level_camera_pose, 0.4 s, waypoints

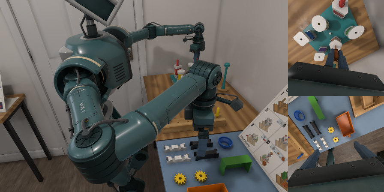R 135 415 410, 0 100 0, -11 0 -99, 110. L 313 484 1170, 0 100 2, 67 -2 74, 13. Base. Camera 660, -4 53 85, 100 7 0
R534604353500600500489500401110 L578621542500600502567498574013 B500500500

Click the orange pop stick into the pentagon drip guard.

L578629542500600502567498574000
